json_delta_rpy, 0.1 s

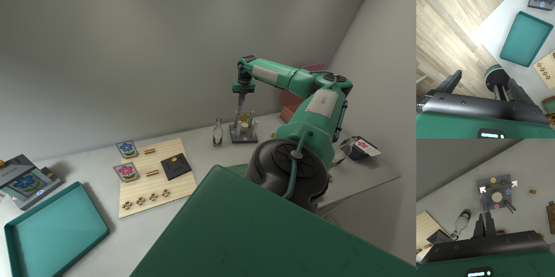R 360 -810 251, -1 0 -100, -82 -57 0, 3. L 591 382 463, 0 0 -100, 0 -100 0, 110. Base. Head -57 44. Camera 99 -70 718, 39 -60 -70, -84 -55 0

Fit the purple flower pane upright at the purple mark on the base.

{"right": {"position": {"x": 0.3, "y": -0.1, "z": -4.3}, "grip": 0.00}}
